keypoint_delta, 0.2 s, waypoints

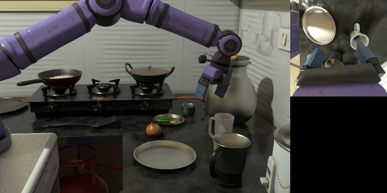R 230 312 1061, -23 97 11, 79 12 61, 94. Camera 541, 0 29 96, 100 0 0

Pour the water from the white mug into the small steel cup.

R552552465503500591540478526
